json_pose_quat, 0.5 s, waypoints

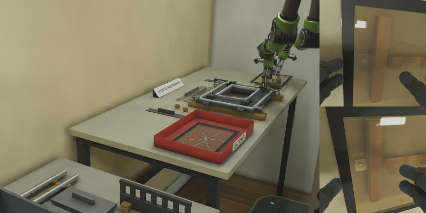R 306 -549 60, 16 24 -96, -9 97 23, 73, tips 0 -48 146, 12 43 147, -12 42 147. L 307 -356 56, -1 -22 -98, 0 -98 22, 72, tips 0 44 145, 12 -46 147, -12 -45 147. Base. Camera -204 1729 578, 48 -81 -32, -86 -52 2
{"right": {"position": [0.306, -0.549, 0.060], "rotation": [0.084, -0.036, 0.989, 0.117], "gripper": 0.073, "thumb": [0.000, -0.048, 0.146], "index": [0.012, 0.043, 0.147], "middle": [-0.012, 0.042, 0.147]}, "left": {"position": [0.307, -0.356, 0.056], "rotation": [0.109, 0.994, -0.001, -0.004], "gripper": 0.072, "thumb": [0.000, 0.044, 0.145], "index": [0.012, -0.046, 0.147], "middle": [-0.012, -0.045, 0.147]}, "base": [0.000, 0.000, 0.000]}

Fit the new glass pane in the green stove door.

{"right": {"position": [0.320, -0.482, 0.117], "rotation": [0.083, -0.038, 0.988, 0.125], "gripper": 0.055, "thumb": [0.000, -0.019, 0.142], "middle": [-0.012, 0.043, 0.147]}, "left": {"position": [0.324, -0.298, 0.120], "rotation": [0.119, 0.993, 0.000, -0.002], "gripper": 0.057, "index": [0.012, -0.022, 0.144], "middle": [-0.012, -0.023, 0.144]}}
